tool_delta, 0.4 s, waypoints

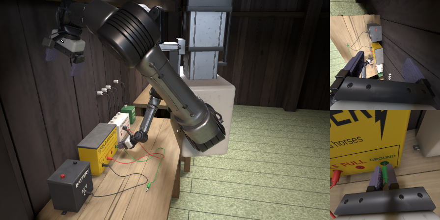R -304 823 1334, -86 48 17, 19 0 98, 15. L -345 153 765, -40 91 13, -84 -42 34, 94. Base. Camera 887, 0 39 92, 100 0 0

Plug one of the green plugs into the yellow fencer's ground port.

R520501522499503500485 L500501500500500500500 B500500500
